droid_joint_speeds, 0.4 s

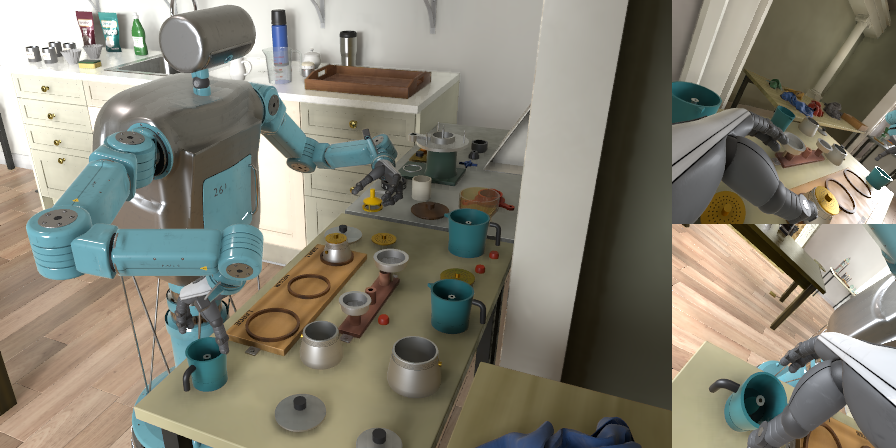R joints 87 72 -78 100 111 -115 -132, 365 -405 100, 0 0 -100, -97 25 0, 88, tips 15 -5 124, 24 98 126, 7 98 125. L joints 8 44 7 113 111 -62 17, 431 208 138, -24 -92 -30, -97 26 0, 78, tips 15 -1 125, 23 -93 126, 6 -93 125. Torso joints 218. Base. Camera 961 -1095 740, -39 81 -44, 90 43 -2

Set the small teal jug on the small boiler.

[-0.15, -0.03, -0.05, -0.04, -0.12, 0.16, -0.08, 0.28, 0.000, 0.046, 0.003, -0.003, -0.021, 0.003, 0.000, -0.023, 0.001, 0.00, 0.00, 0.00, 0.00, 0.00, 0.00, 0.00, 0.19, 0.000, 0.000, 0.000, 0.000, 0.000, 0.000, 0.000, 0.000, 0.000, 0.000, 0.000, 0.000, 0.000]
